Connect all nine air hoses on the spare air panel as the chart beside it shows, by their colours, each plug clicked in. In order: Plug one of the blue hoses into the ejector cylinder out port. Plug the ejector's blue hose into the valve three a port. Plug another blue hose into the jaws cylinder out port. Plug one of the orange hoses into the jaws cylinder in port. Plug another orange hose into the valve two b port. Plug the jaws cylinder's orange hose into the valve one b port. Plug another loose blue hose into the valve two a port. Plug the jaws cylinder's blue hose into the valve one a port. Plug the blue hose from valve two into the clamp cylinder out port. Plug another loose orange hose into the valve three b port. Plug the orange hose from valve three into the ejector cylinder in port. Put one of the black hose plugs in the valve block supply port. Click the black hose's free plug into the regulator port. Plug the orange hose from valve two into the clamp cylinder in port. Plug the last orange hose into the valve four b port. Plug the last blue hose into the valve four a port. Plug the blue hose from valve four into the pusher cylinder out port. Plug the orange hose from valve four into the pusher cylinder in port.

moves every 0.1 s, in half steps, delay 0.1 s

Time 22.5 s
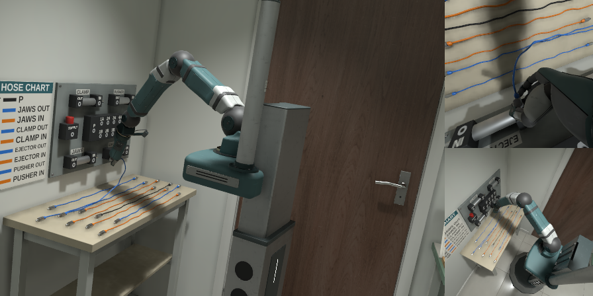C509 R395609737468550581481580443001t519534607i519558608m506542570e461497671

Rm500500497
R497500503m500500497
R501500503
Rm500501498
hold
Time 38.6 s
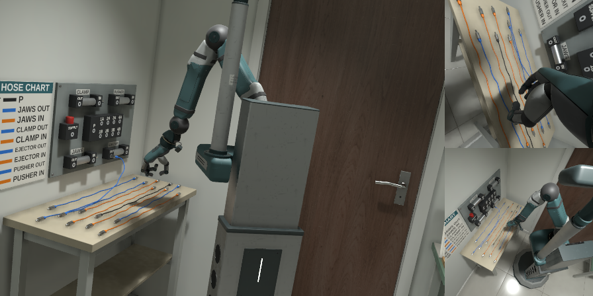C509 R450610694522594525403524497012t518528606i517566608m507543574e492469673

B540499470
B529499479
B516499488
hold
hold
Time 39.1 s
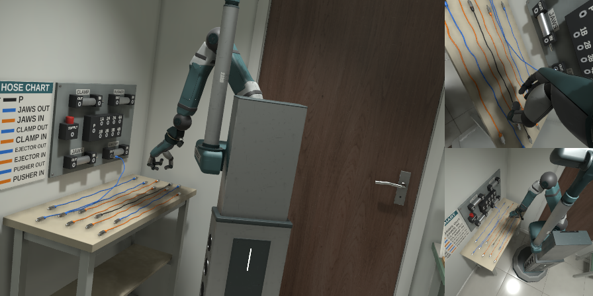C509 R452610714524594524403524504012t518528606i517566608m507543574e492469690

hold
hold
R499500502
hold
hold
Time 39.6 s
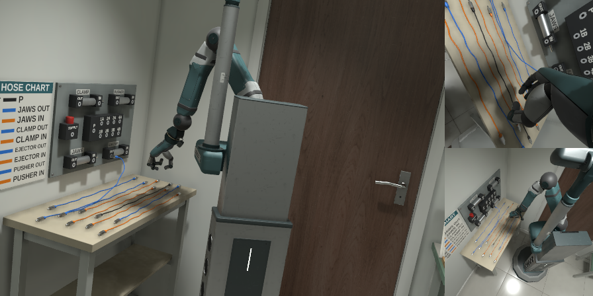C509 R451610713524594524403524503012t518528606i517566608m507543574e492469690

hold
R487502487500494500500 B500500500
R472504470500490500500
R457506452499490504500
R443508439496494507500
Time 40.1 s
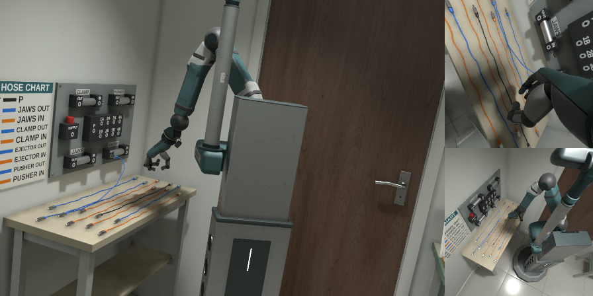C509 R447610709522594525403523498012t518528606i517566608m507543574e490470688

R435510430492500512500
R432510426488508517500
R431512422484512518500
R429512421484512518500
R431512424482512517500
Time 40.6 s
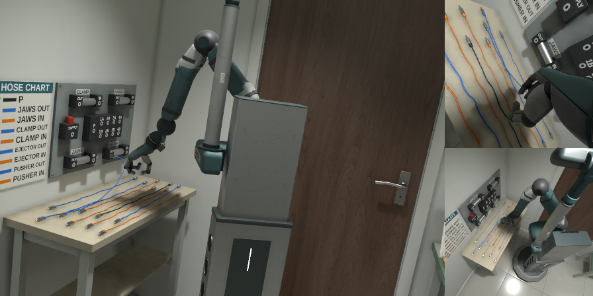C509 R427614688509599513400509502012t518528606i517566608m507543574e479476678

R431512424480512516500
R431514422480514516500
R431514424478514516500
R431514424477514513500
R431514424476514515500
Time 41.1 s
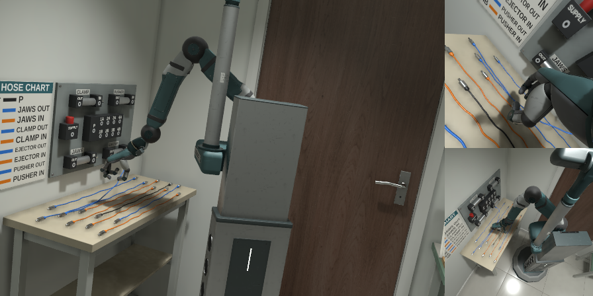C509 R407618667496600493401497514012t518528606i517566608m507543574e470484669

R432516425474514514500
R432518426475516513500
R433518429473516512500
R433520429473516512500
R433522429473514512500
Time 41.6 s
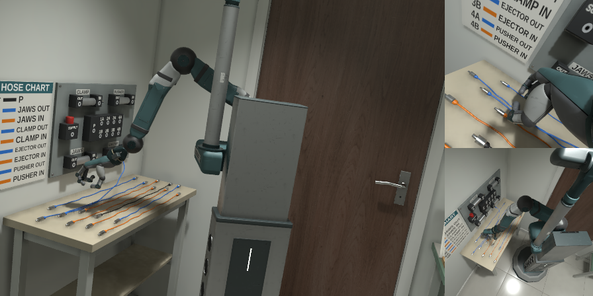C509 R388622647483594471405492529012t518528606i517566608m507543574e462496660

R433524429471514511500
R436526434473514510500
R444528441477510507500
R458530456486504504500
R473528472
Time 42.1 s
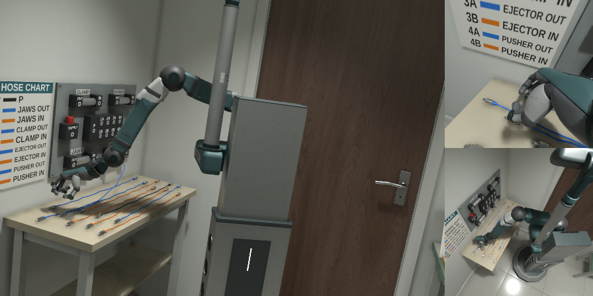C509 R372630629474585454409493540012t518528606i517566608m507543574e456512652

R487516487
R497504497499500502500
hold
hold
hold
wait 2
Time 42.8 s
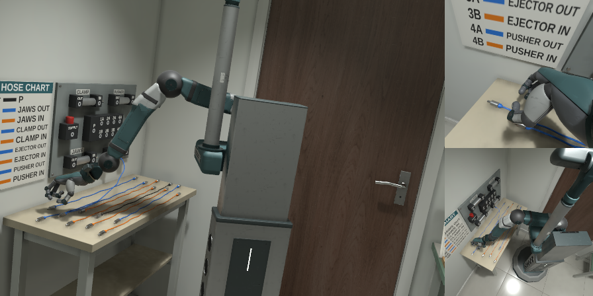C509 R370632627473584453408493540012t518528606i517566608m507543574e456515651

R496510488500498500500
R489522471500496500500
R483534456497496501500
R481542451497494501500
R486544461
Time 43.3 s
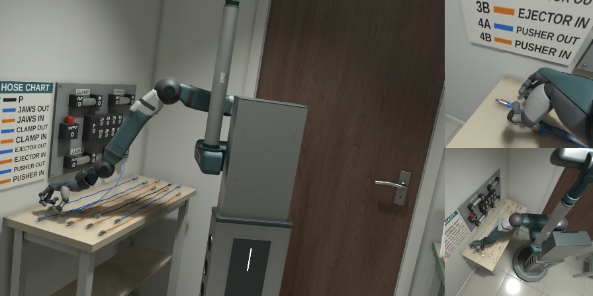C509 R367639619475584451407493536012t518528606i517566608m507543574e454525647

R491540476499496502500
R496530486
R498518493
R499508497
hold
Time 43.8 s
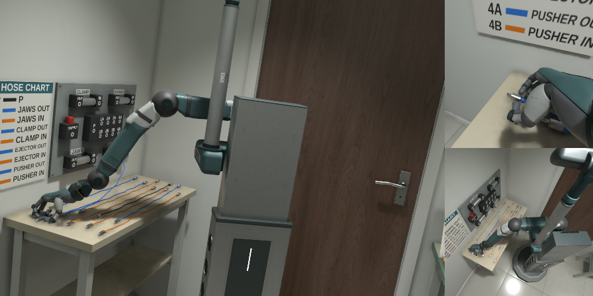C509 R365645615475583451406493535012t518528605i517566608m507543574e454533645

Rt499500501
hold
Rt499500502
hold
Rt499499502
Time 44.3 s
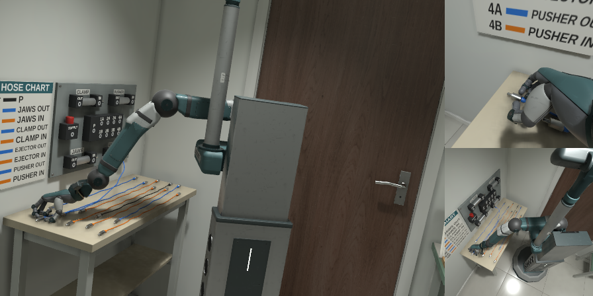C509 R365645615475583451406493535011t518529606i517566608m507543574e454533645

hold
Rt499502501i500497500
Rt500504500i501495500
hold
Ri501495500
Ri500495500
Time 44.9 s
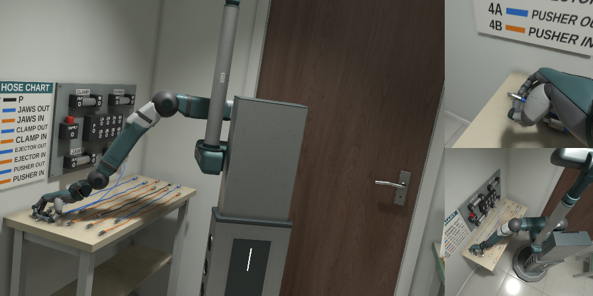C509 R365645615475583451406493535005t518532606i518562608m507543574e454533645

Rt499501500i500495500
Rt499498500i500499499
Rt499506498i501493497m500500498
Rt500512495i502489494m500500497
R502502501t501514494i503487493m500500497
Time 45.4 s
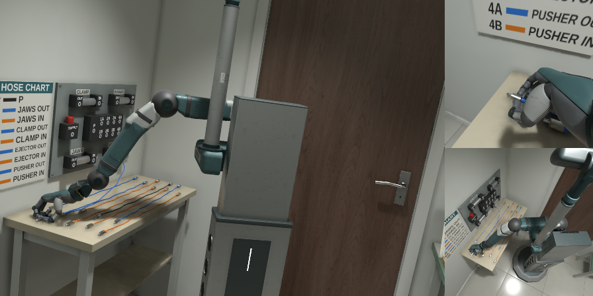C509 R365645615475583451406493535002t519533605i519557607m507543573e454533645

Rm500500497
Rt501513494i503487493m500500497
Rm500500497
Rt501513493m500500497
hold
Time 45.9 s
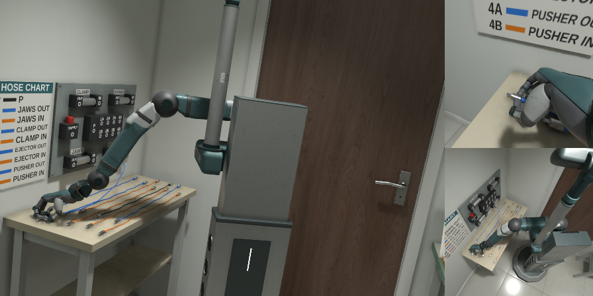C509 R365645615475583451406492535001t519535606i518557608m507544567e454533645

Ri503487492m499496501
hold
hold
Rm500497503
hold
Rm500498503
Rm500498503
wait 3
R508492503
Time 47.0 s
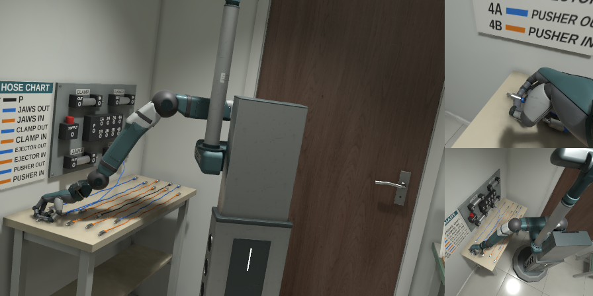C509 R365645615475583451406492535000t519535606i518557608m506536573e454533645

R515480507
R521464518499502497500
R530450531497506497500
R537440548494514494500
R539434566489520488500
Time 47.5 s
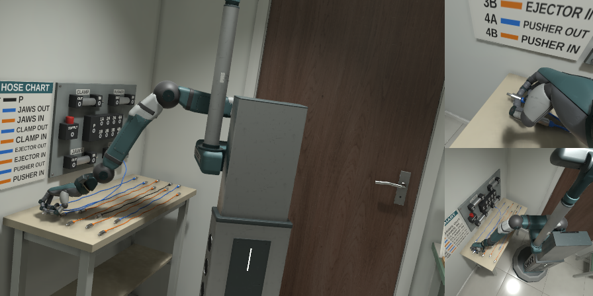C509 R371637620475583450408495538000t518535606i518557608m506536573e456518649

R540434577486526485500
R541438579484528484500
R540442583484530484500
R537444584484532484500
R535446585486532485500
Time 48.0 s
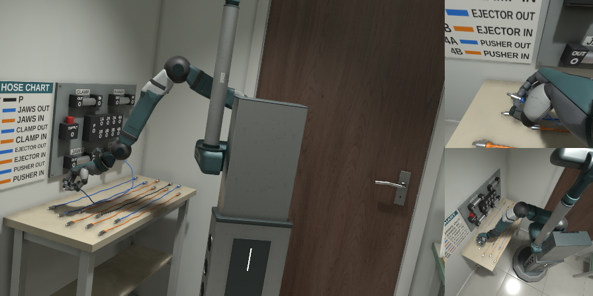C509 R381619641471579446421513560000t518535606i518557608m506536573e462496659

R533448583485532487500
R533450583485532487500
R533450585485532487500
R531452584487534489500
R531454584487534489500
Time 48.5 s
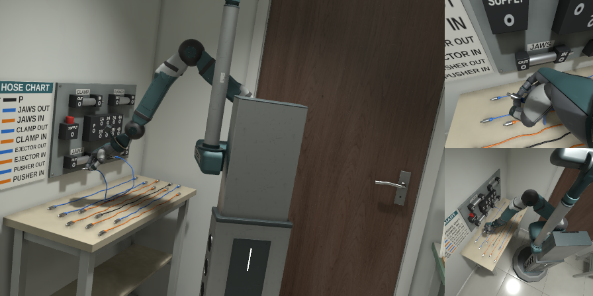C509 R390605663464575445445530578000t518535606i518557608m506536573e473481670

R529454584487534489500
R530454582487534489500
R530456582487534489500
R527456583487534489500
R525456582488534492500
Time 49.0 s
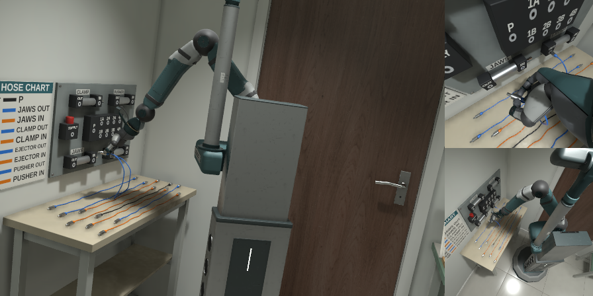C509 R398593685453572449475545586000t518535606i518557608m506536573e484472677

R525458582488534492500
R525458582488534492500
R523458584488536492500
R523458584488536492500
R521458583487534494500
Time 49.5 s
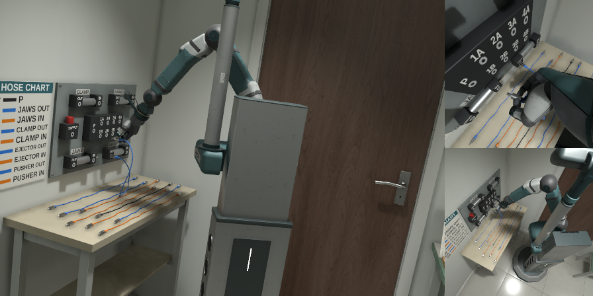C509 R403582705444570456504555583000t518535606i518557608m506536573e492467682

R516460584489532494500
R511462582491528495500
R502470568495520496500
R496480549498512499500
R495490528
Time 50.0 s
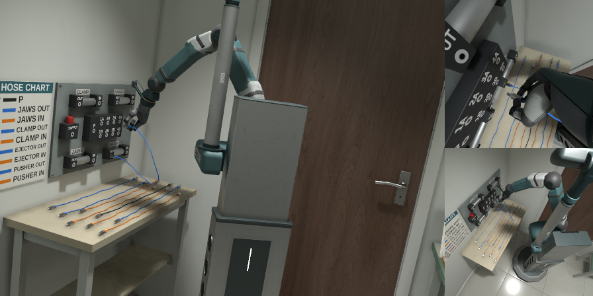C509 R406572727436570467530562573000t518535606i518557608m506536573e496466688

hold
hold
hold
hold
hold
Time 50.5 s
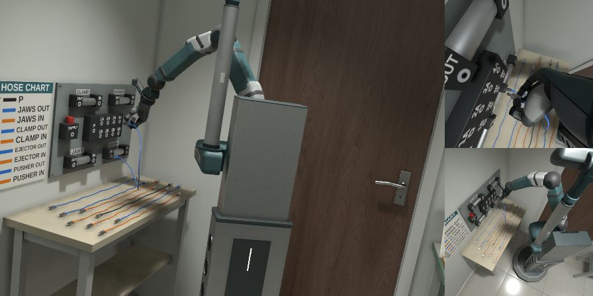C509 R405571729436569468530562573000t518535606i518557608m506536573e496466688

hold
hold
hold
hold
hold
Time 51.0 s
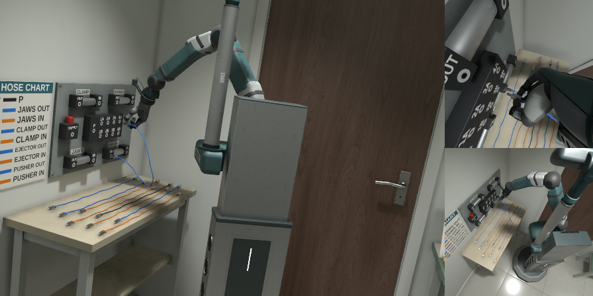C509 R405571729435569468530562573000t518535606i518557608m506536573e496466688

hold
hold
hold
hold
R488502504
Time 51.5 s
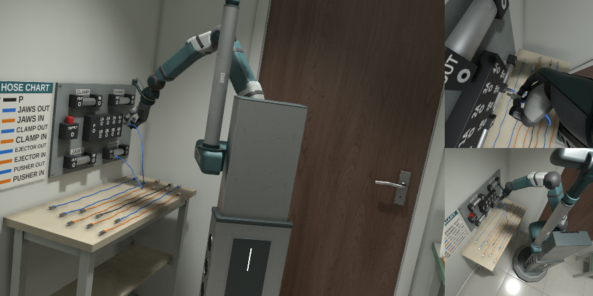C509 R405571729435569468530562573000t518535606i518557608m506536573e496466688

R474504508501498503500
R467506510503498503500
R467504510503498503500
R476502509
R485500506
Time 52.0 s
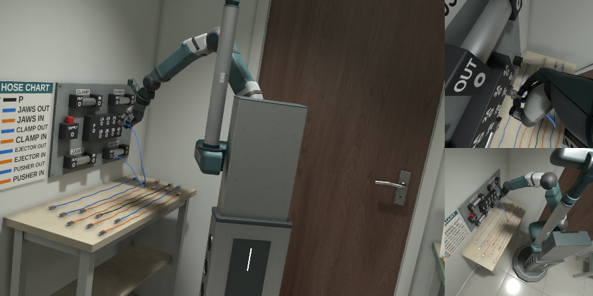C509 R398572731435569468528561574000t518535606i518557608m506536573e491470690

R491500503
R493498502
R493498502
R495500503500500500500
R495500503
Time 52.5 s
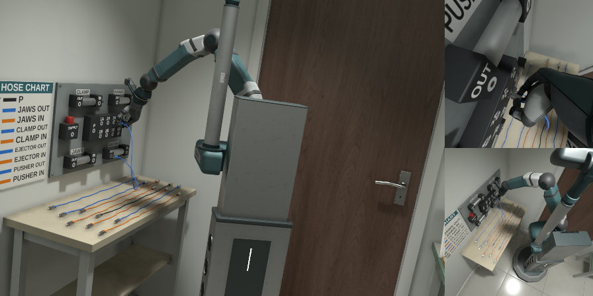C509 R395572732435568468528561574000t518535606i518557608m506536573e489471691

R495500503
hold
hold
hold
R497498501t500500501i501498499m500508501
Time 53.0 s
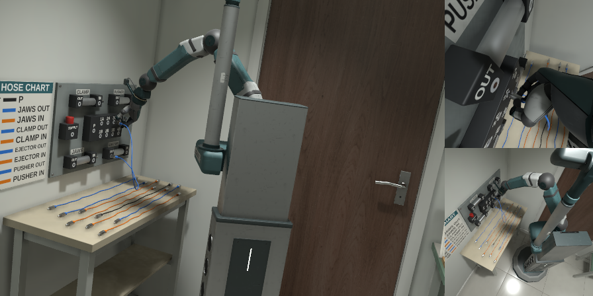C509 R395572733435568468528561574000t518535606i518557608m506536573e489472691

Rt501508497i502492496m500507500
R493500502t502516492i503485491m500504499
R491500503t503522486i504480486m500500497
R488498504t503521487
R486500504m500500497
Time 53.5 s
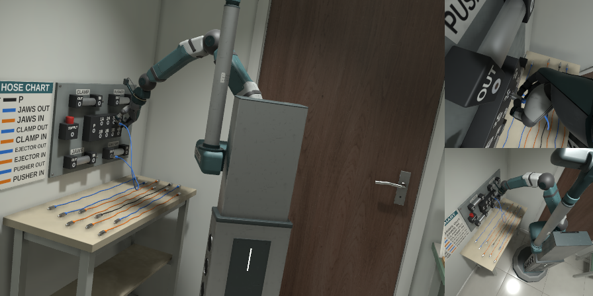C509 R394572733435568468528561574000t517535606i518558608m506542572e488472691

Rm500500497
Rm500500497
R495500503
R499500502m500500497
hold
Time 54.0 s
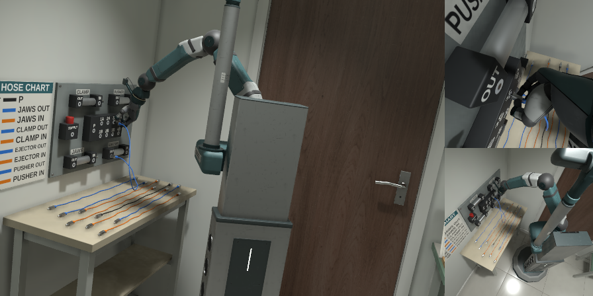C509 R394572733435568468528561574000t517535606i518558608m506542568e488472691

hold
Rm500501498
hold
R500500500
Rm500501499
R497500501t504519488i504481487
R495500503t503516491i503484490m500501499
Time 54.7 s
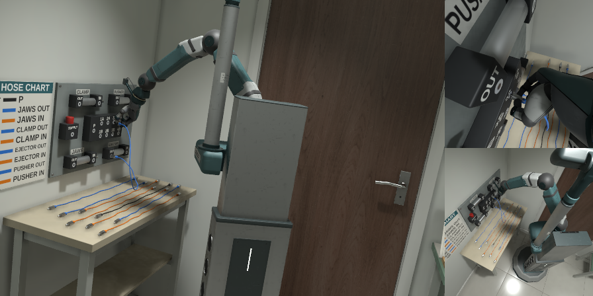C509 R394572733435568468528561574000t517535606i518557608m506543564e488472691

R491500503t503514492i503486491m500501499
R486498504t503516491i503484490m500501499
Rt504518489i503482488
Rt505519488i504481486
R493500502t505520488i504480486
R497500501
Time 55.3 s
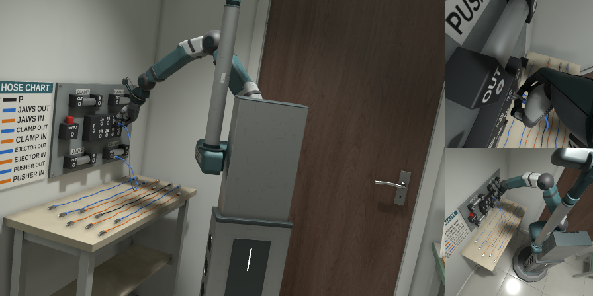C509 R394572733435568468528561574001t516536606i519558608m506545563e488472691

hold
hold
hold
R500500500
R504500499
Rt505519489i504481487
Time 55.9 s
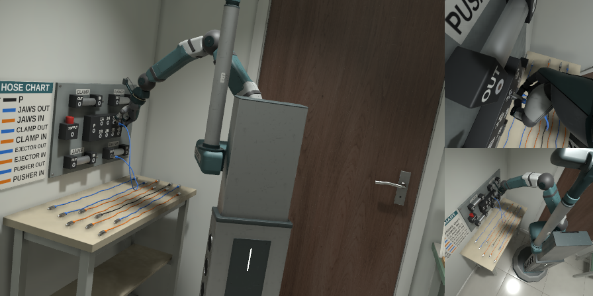C509 R394572733434568468528561574001t517536606i519558609m506545563e489472691

Rt504515492i503485490m500501499
Rt503511494i502489493
Rt503510495i502490494
R503500499
R509500497
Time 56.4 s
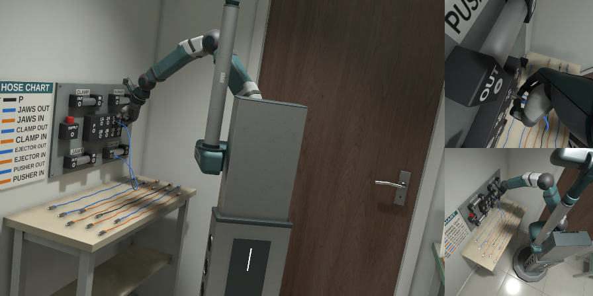C509 R394572733435568468528561574002t518535606i518557608m506546562e489472691

R516500495t502512494i502488493m500500501
R528498491499502497500t502514492i503487491
R535494489495506496500t502516491i504485490
R533494490494508494500t501513493i502488492m500500499
R526494492492506491500t501510495i502490494
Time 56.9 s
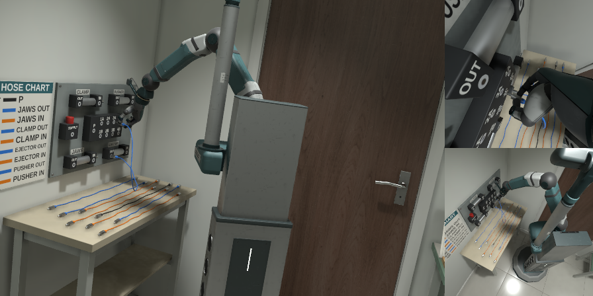C509 R401571731435569468531562572002t519535607i518557608m506546563e493468689

R516496495494504492500
Ri496490493m500500501
R500500500i500490494
hold
hold
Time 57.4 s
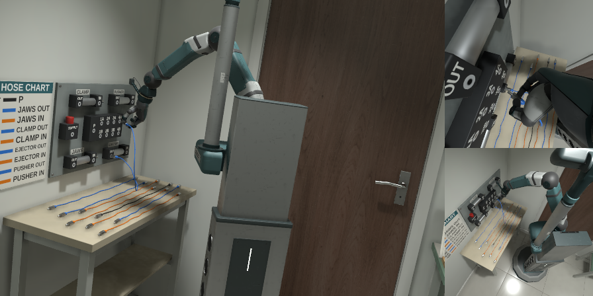C509 R403571730437571468535563569002t519535607i518557608m506546563e493468689

hold
hold
hold
hold
hold
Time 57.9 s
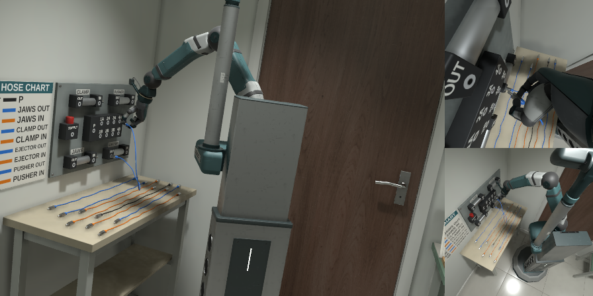C509 R403571730437571468535563569002t519535607i518557608m506546563e493468689

hold
hold
hold
hold
hold
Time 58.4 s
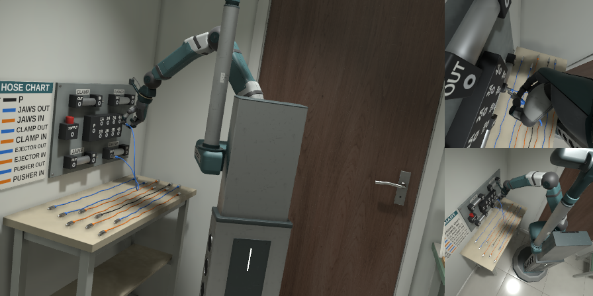C509 R403571730437571468535563569002t519535606i518557608m506546563e493468689

R493502502503494499500
R484504505503486497500
R477506507506482496500
R475508506505480497500
R477506505505486497500
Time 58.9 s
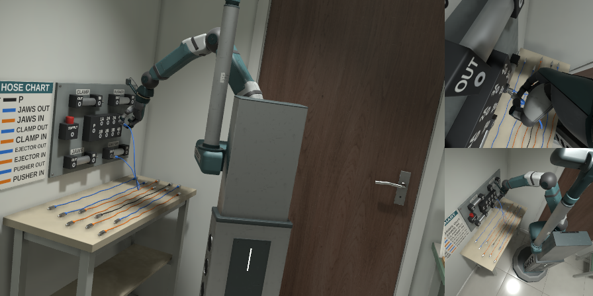C509 R400572731442573463529560574002t519535606i518557608m506546563e490471691

R479502506503494499500
R486500504500498500500
R491500503
R495498503
R495498503t500511494
